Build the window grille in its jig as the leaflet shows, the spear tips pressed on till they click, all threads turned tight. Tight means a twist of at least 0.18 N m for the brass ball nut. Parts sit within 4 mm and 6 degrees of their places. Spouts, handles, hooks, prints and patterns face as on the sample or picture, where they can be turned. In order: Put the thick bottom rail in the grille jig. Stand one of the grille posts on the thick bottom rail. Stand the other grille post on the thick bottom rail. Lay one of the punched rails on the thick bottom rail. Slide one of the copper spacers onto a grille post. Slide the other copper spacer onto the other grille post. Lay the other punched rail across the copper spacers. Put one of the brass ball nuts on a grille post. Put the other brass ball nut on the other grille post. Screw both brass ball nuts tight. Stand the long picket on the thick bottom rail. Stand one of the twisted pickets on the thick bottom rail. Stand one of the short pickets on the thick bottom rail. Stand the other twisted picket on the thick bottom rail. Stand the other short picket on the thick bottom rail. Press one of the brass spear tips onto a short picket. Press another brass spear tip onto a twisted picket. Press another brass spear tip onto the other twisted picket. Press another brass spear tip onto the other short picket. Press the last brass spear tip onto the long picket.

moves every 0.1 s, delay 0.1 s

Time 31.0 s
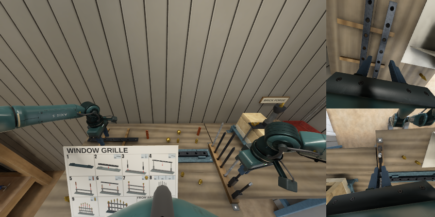C537 R576608295499600503402500480007e633541247 L417628344499600500500500400049e386539285

R481451514499500500500
R473457524
R470467533499499500500e481481550
R471481541 Le501495500
R475494548
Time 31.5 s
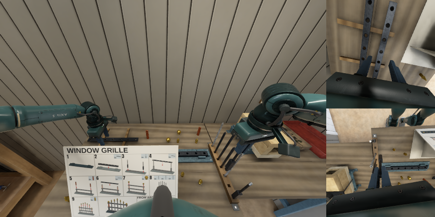C537 R565585305499600502402499480007e628535262 L418628344499600500500500400049e386539285

R483510551499500501500
R491522550
R499531543
R503535534
R505531520
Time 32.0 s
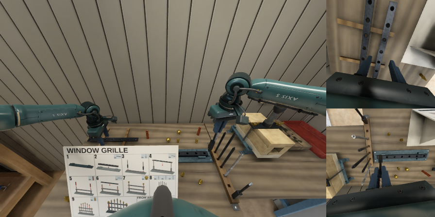C537 R558591329498600500402498479007e616534282 L418628344499600500500500400049e387538285

R504522509
R502512503
hold
hold
hold
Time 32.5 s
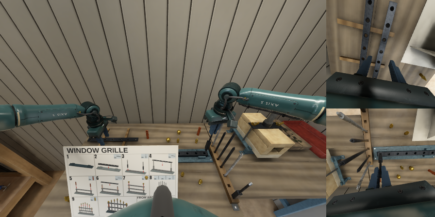C537 R559601335498600501402498479007e614539284 L418628344499600500500500400049e387538286

hold
R501505499
R501512498
R500516498
R500516499
R500512500
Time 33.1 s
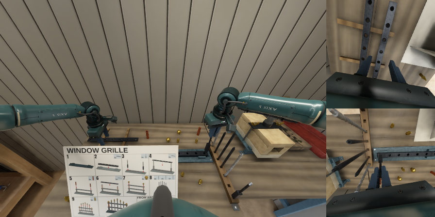C537 R559606335498600501402498479007e615540284 L418628344499600500500500400049e387538286

R500509500
R500509500
R500513500
R500517500
R501520499
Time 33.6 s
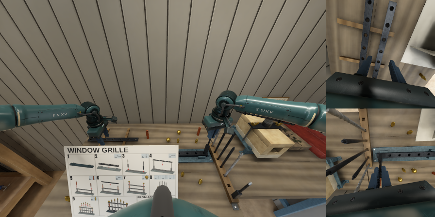C537 R559609336499600502402499479007e614542286 L418628345499600500500500400049e387538286

R502521498498500501500
hold
hold
hold
R501509496
R501502496
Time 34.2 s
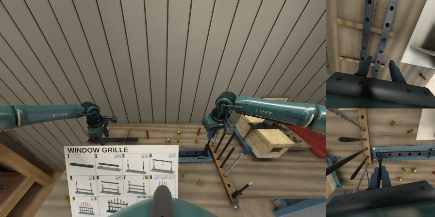C537 R559610336498600502402499479007e614543286 L418628345499600500500500400049e387538286

R501495496500499500500
R501490497502497501500
R500488500505497501500
R500492500505497501500
hold
